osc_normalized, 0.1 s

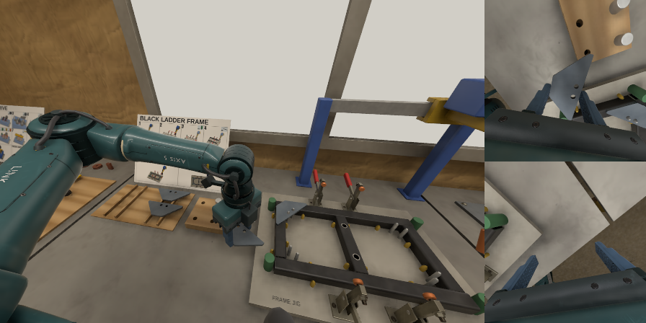R 193 -496 73, 1 0 -100, -50 -87 0, 110. L 361 73 85, -1 0 -100, 83 -56 -1, 55. Base. Camera 117 17 463, 83 16 -54, 19 -98 0

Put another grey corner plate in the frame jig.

[0.000, 0.000, 0.000, 0.000, 0.000, 0.000, -1.00, -0.020, -0.147, 0.012, 0.002, 0.001, -0.052, 0.20, 0.000, 0.000, 0.000]
